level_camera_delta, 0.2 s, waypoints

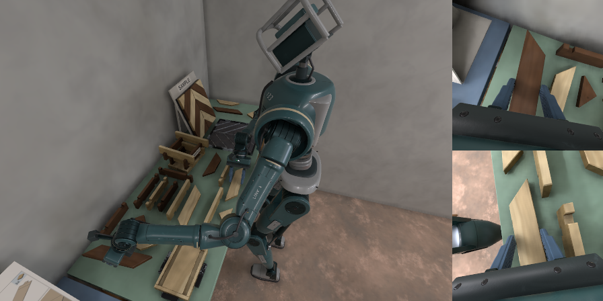R 38 811 743, -13 88 -46, -96 0 29, 47. L -393 756 358, -51 85 12, 22 -1 98, 47. Base. Camera 837, -1 64 77, 100 2 0

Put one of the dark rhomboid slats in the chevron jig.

R500493500500500500492 L500500500500500500492 B500500500
